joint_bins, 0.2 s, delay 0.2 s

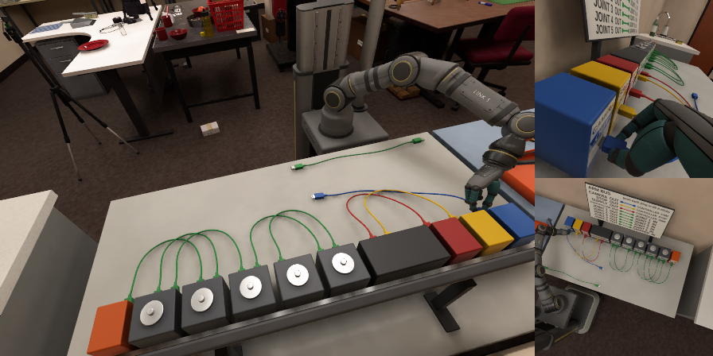R joints -36 49 -15 58 -38 73 140, 625 134 55, 51 -3 -86, -4 -100 1, 4, tips 12 28 103, 13 50 105, 6 38 53. Torso joints 389. Base. Camera 886 -418 611, -68 8 -72, 21 97 -9

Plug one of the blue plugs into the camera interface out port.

129 132 128 121 128 130 127 0 128 128 128 128 128 128 128 128 128 128 128 128 128
